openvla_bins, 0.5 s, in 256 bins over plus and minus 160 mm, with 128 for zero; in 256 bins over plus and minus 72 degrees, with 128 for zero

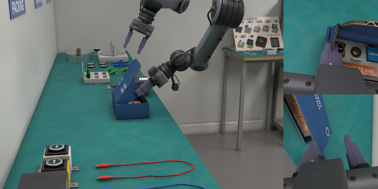R -40 -198 1627, -42 89 17, -90 -39 -18, 54. L -11 -11 1546, -80 60 3, -17 -28 94, 2. Base. Camera 521, -1 -96 -27

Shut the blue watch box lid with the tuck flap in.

125 165 116 131 125 127 146 128 128 128 128 128 128 0 128 128 128
